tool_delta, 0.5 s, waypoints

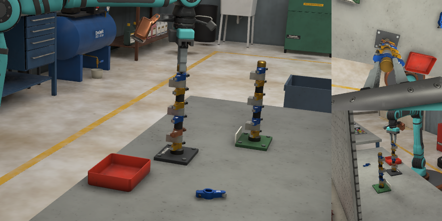R 65 320 1688, 0 100 0, 13 0 -99, 28. Camera 615, 1 26 96, 100 -5 0

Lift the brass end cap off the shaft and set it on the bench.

R500500500500500567513
